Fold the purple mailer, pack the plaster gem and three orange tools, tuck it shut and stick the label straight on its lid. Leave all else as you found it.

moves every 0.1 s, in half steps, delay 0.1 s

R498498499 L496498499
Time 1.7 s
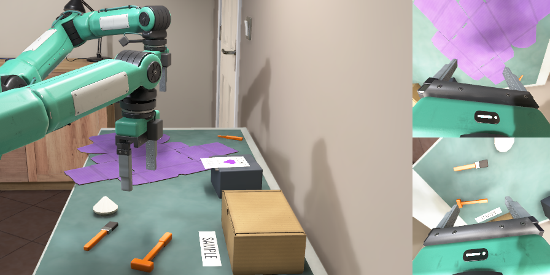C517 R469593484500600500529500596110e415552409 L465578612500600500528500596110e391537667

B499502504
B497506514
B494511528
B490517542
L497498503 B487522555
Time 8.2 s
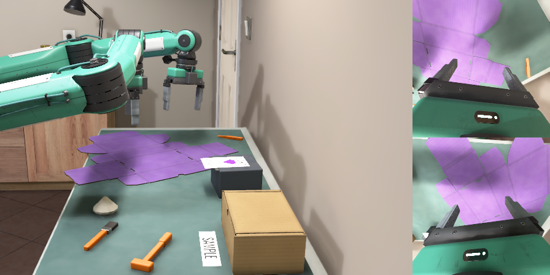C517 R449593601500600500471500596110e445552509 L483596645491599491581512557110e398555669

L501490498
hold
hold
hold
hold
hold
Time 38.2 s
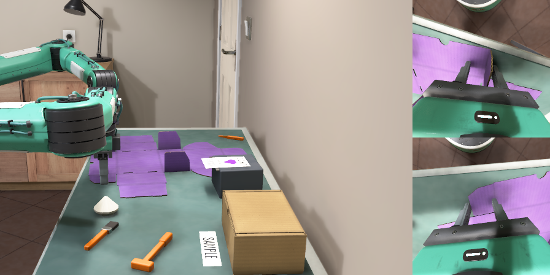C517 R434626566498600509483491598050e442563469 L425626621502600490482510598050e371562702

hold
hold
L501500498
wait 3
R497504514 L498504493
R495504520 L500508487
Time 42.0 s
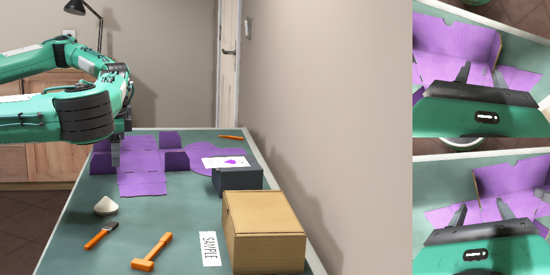C517 R446617578498600510483490598072e445559482 L440621623500600499482501598050e381558692

R610516512484500497500 L560504494503544499500
R605514514491500497492 L518500496501584498517
R595516519 L498498499500606500500e502512501
R584516519499500497471 L496500499500610500509
R563512514 L501498498500608500500
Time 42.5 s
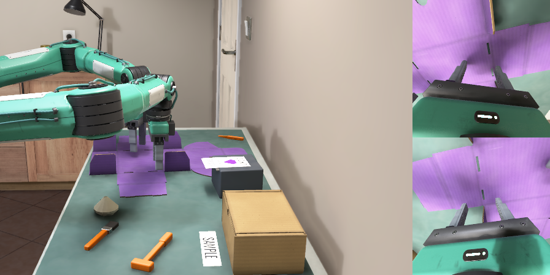C517 R474621582499600500483499598057e447562494 L450622623500600500541500591076e385561688

R539508510 L498500499502608501508e503510499
R519504507 L498498499502610501500
L498500499500604500500
L498510499500566500500e503510499
L497520501500526500500
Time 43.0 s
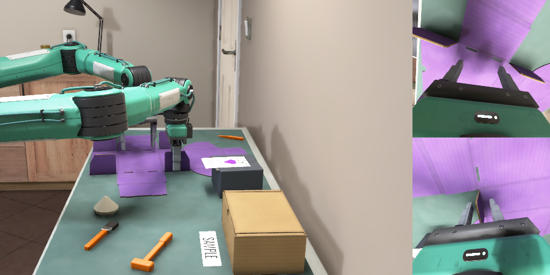C517 R481623583500600500483500598040e447563497 L450623622500600500598500522084e385563688

L498528499
L498530499
L498520499
hold
hold
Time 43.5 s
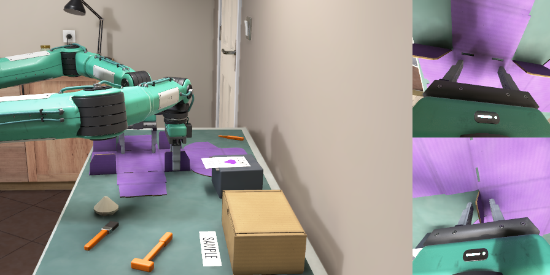C517 R481623583500600500483500598040e447563497 L450626623500600500599500517084e386565688

hold
hold
hold
R500498500500500500460
R501498503500502500500
hold
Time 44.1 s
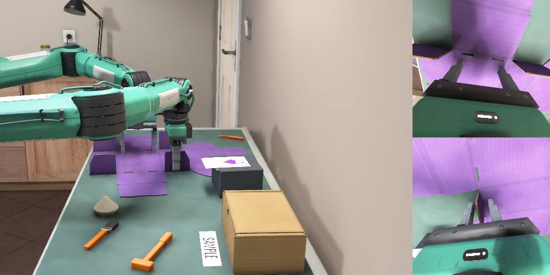C517 R481623584500600500483500599012e447563497 L450626623500600500599500517084e386565688

hold
R498496499500500494500
R498494499502500488500
R496492499504500476500
R494488498505500468500e495476473
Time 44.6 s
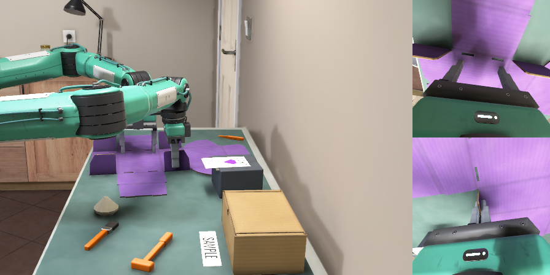C517 R481622584509600502484500599002e447562495 L450626623500600500599500517084e386565688

R494488500507498462500e494472475
R492488499507498462500
R492488499507498462500
R492488499505498462500
R490488499505498462500
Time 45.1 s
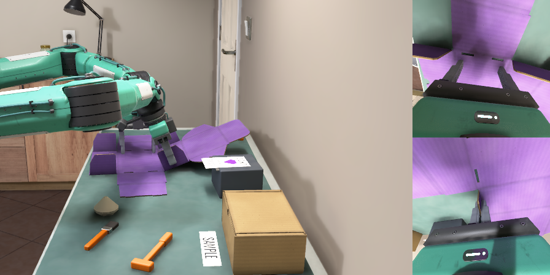C517 R479620583542590507484500599002e445556489 L450626623500600500599500517084e386565688

R490490499508500460500
R488490498508498460500
R488490498507498462500
R488492498505500462500e501496504
R488492498505500463540
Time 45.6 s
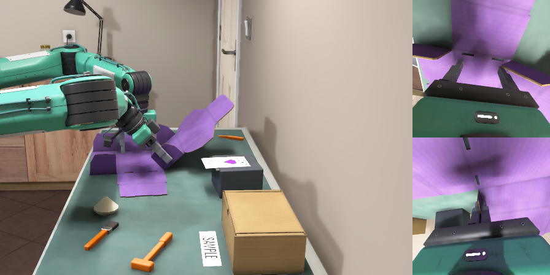C517 R477618583571570512484499599002e445555487 L450626623500600500599500517084e386565688

R490494499504500478540
R494496500501498492539
hold
hold
hold
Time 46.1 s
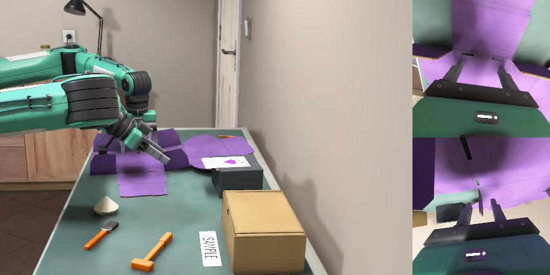C517 R475617583578561513483500599045e445555488 L450626623500600500599500517084e386565688

R492500497
R457498489
R416494481e499496504
R394490475e499492510
R390488476e499486515
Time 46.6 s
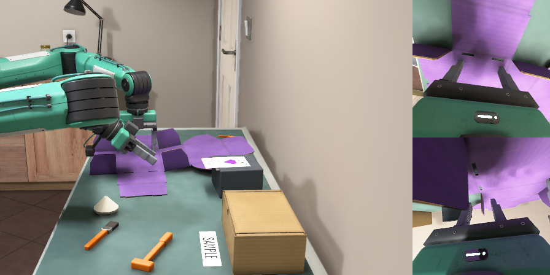C517 R461616580578562514483500599045e445554488 L450626623500600500599500517084e386565688

R392490476e500492523
R391496478e502496537
R400518483
R414538491
R449532494
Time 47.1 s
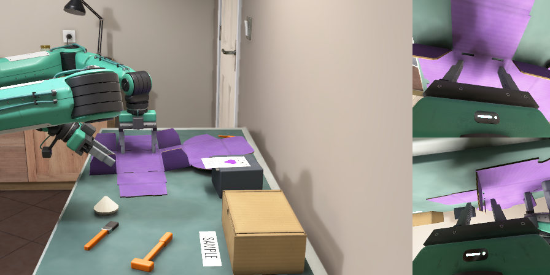C517 R435619575578562514483500598045e446556498 L450626623500600500599500517084e386565688

R480514497
hold
hold
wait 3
R502500501
hold
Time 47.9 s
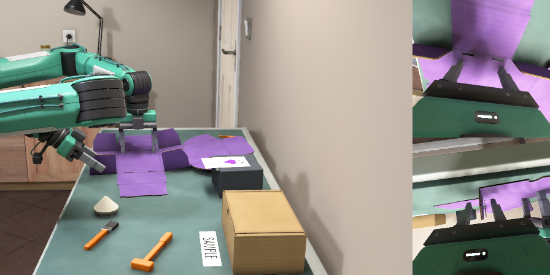C517 R433620575578562513483500599045e447558500 L450626623500600500599500517084e386565688

hold
hold
R499500502500500500460
R499502504500500500460
R499502504500500500470
R499500502499500502500
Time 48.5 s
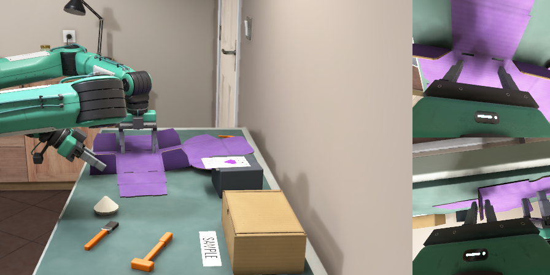C517 R433621575578562514483500599003e447558501 L450626623500600500599500517084e386565688

R503496499497500516500
R506490500496500530500e495486456
R508490501495500538500e494484447
R510490501492500540500
R510492501492500540500
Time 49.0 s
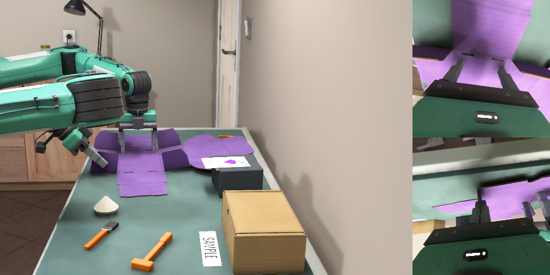C517 R434619576563577511483500599002e446556491 L450626622500600500599500517084e386565688

R512492502492500540500
R513494500495500538500
R513494500493500538500
R514496503492500540500
R514496503492500540500
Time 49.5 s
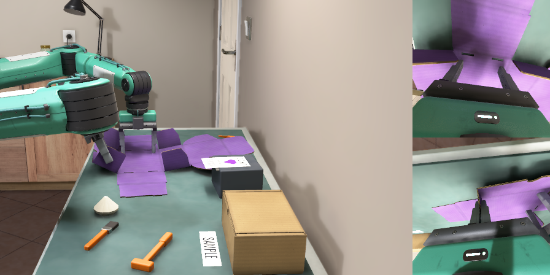C517 R437617576532595506483500599002e445558484 L450626622500600500599500517084e386565688

R514498503492500540500
R515500501493500538500
R515500501493500538500e504516508
R515502501493502538500
R515504501493500538500
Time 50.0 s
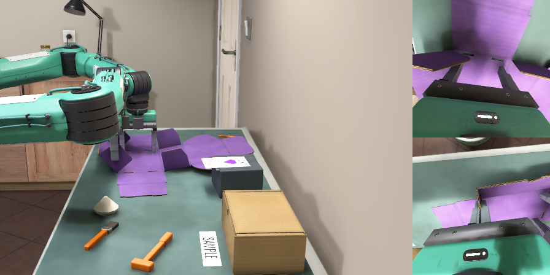C517 R441616577496600499483500599002e446562485 L450626622500600500599500517084e386565688

R514504503493500538500
R514506503493500538500
R514508503493500538500
R514508503493500538500
R514510503493500538500
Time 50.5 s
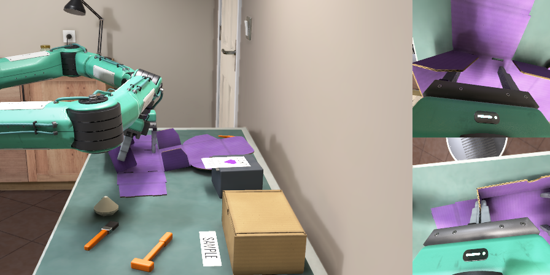C517 R444616577461592494483500599002e447569491 L450626622500600500599500517084e386565688

R512510502493500538500
R512510502494500534500
R506508500495500520500
Re500504511
hold
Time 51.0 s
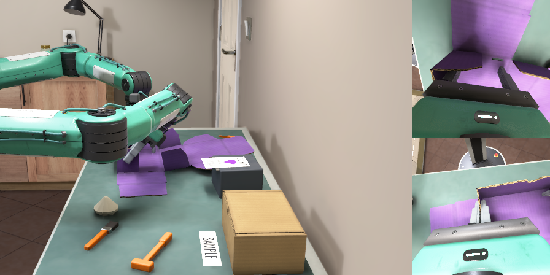C517 R447617578437577489483500599002e448575497 L450626622500600500599500517084e386565688

hold
hold
L499478502
L499438504
L501402503501500498500
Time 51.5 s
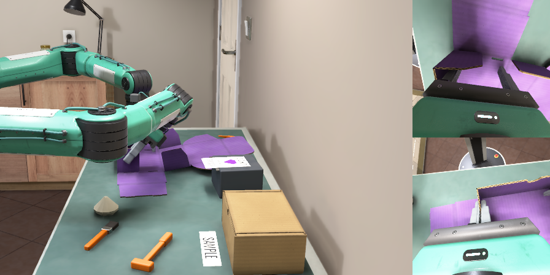C517 R447617578437577489483500598002e448575497 L450621623500600500598500517084e385562689

R498504499 L499398504501502496505e492450497
L495422513501502490500e482458508
L491448524504500482500
L486472533505500474500
L486488533504500470500
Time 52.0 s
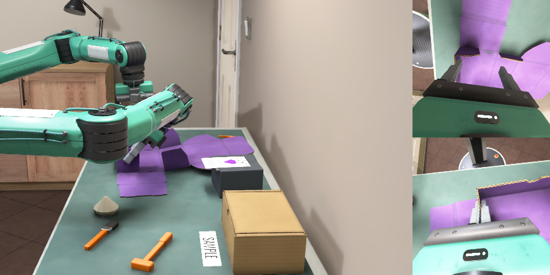C517 R447617578437577489483500598002e448575497 L449603627512599503598488516089e379553693

L490512522503500480500
R500504500501502498538 L495530507
L498528499
hold
hold
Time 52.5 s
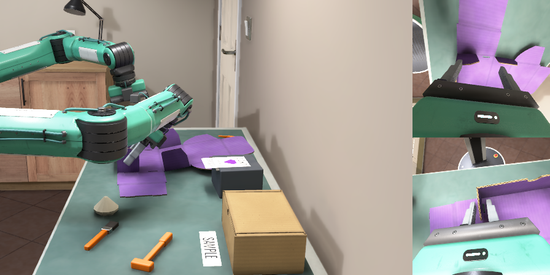C517 R447618578438578490483499599040e448575497 L447605630520598503597480516089e375555697

R504500499499500497505
R535492502501500490500e501470515 Le502510501
R571486504502500482500e500450523
R591484507503500480500e500456536
R590494509502500482500e499480540
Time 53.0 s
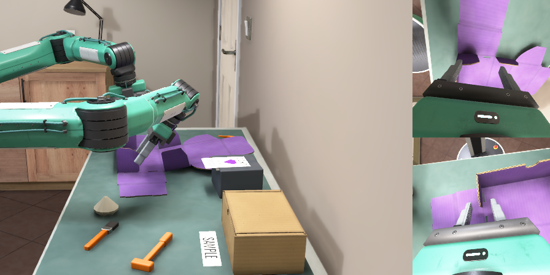C517 R459616579446583491483500599045e448568501 L447605630519598503597481516089e375555697

R589506513503500484500e499492551
R589516517502500488500 Le499504502
R587524518501500492500
R579526517500500494500
R547520510
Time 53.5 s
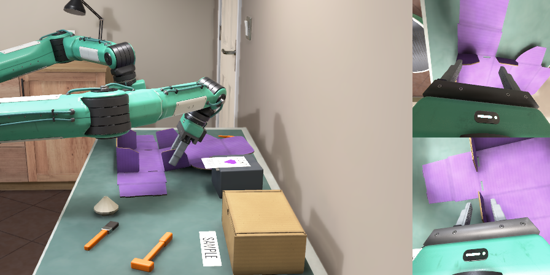C517 R482620583453588492484500599045e447568517 L447605630519598503597481516089e375554697

R518508504
hold
R498500499501498498500
hold
hold
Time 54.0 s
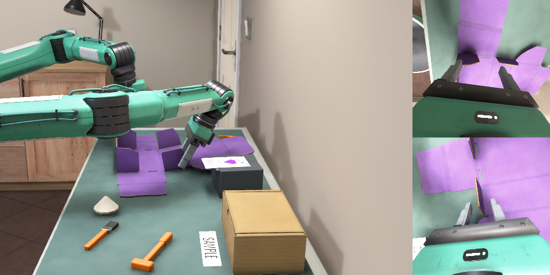C517 R485621583454589492483500599045e446569520 L447605630519598503597481516089e375554697

R497498501501500498460
R497498503501500498460
R497498503501500498463
R497498501499502496500
R494492498502500484500
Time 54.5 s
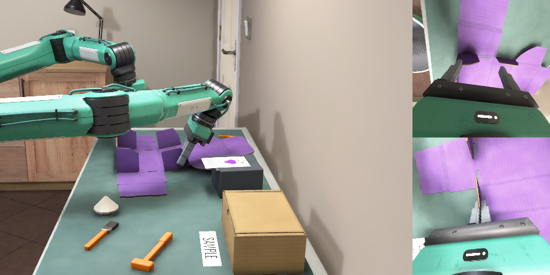C517 R484621584456589493483500599002e446569519 L447605630519598503597481516089e375554697

R492488497504500470500
R489486496507498462500
R489486496507498462500
R489488496506498464500
R486488497506498464500
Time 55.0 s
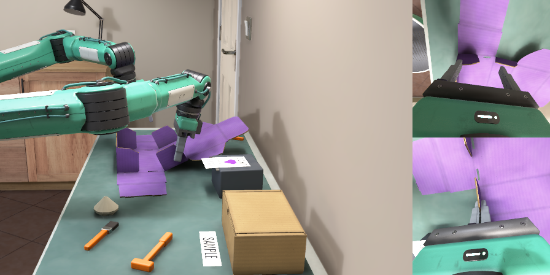C517 R482617584486599498484500599002e447561502 L447605630519598503597481516089e375554697

R486488497507498462500e495466456
R484490497505498462500e493470459
R484490497505498462500e493474466
R484492497505498463500
R484494497506498464500
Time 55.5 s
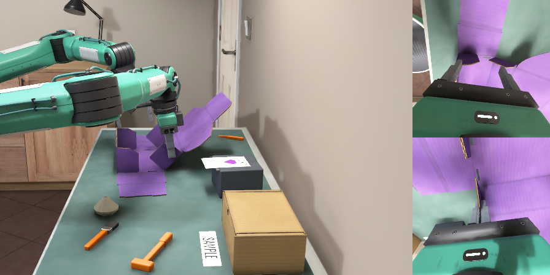C517 R478615583520598504484500599002e445554491 L447605630519598503597481516089e375554697

R484494497505498462500
R484496497505500462500
R484496497505500462500
R484498497505498463500
R482500496505498463500e498490495
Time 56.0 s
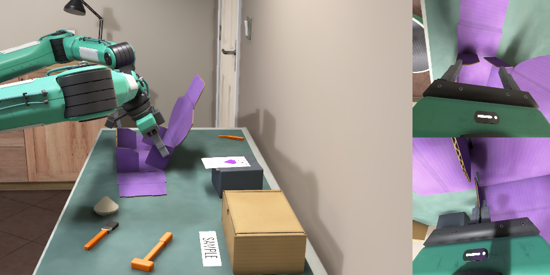C517 R474614582552585509484500599002e444551486 L447605630519598503597481516089e375554697

R482500496505500462500e499492502
R482502496505500463500e502498507 L502518501501500498500
R484504497505500463500e504506512 L502524501500500506500
R484504497505498463500 L504528501498498518500
R490502499502500475500 L504534501498498525500
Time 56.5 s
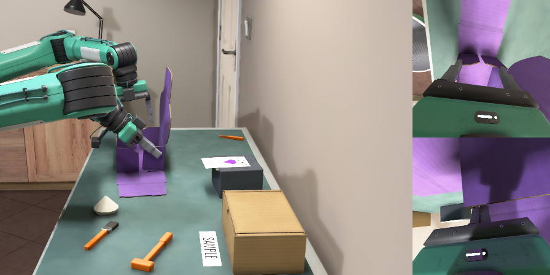C517 R469614581578561514483499599002e444551488 L447606630511599502598489516089e377555695

R496502499501500492518 L504534499498500525500
L501530498499500515500
hold
hold
R497492501 L498524499
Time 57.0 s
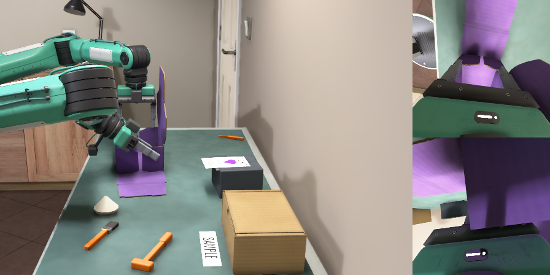C517 R469614581580559514483500599020e444551489 L448608630499600500599501516089e380556692

R484462497
R468434489499500502500e487460489
R463436466497500509500e483456460
R472456441496500518500e478470431
R485482418497500527500e473490403
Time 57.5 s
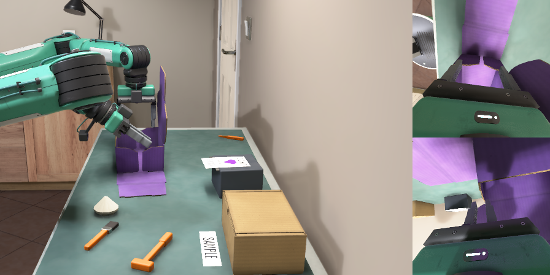C517 R462602575576564513483500599020e441543481 L448608630500600500599500516089e380556692

R491500412497500531507e469502391
R499522413498498529500
R507542420501496528506
R514558424503494527500
R517566428504494525507
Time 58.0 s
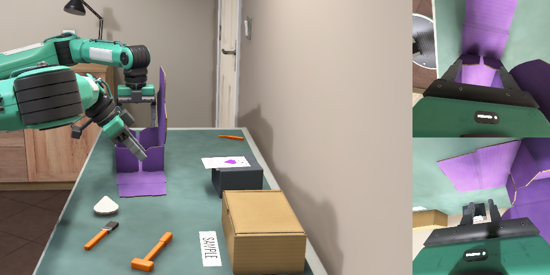C517 R463609553557581515480495598033e432550454 L448608630500600500599500516089e380556692

R519568430504494525500e462542423
R517566436505494523500
R510556461504496514500
R502544488
R499524504
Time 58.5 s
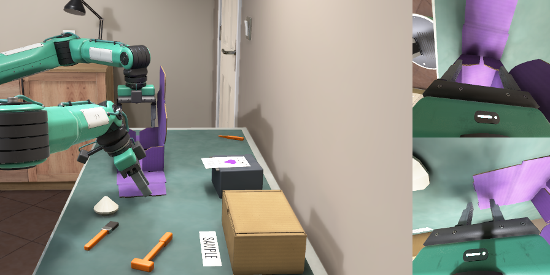C517 R466625541544588520477489597040e425559441 L448608630500600500599500516089e380556692

R499510504
hold
hold
R495506513 L500522500500500500497
R492502523501502503500
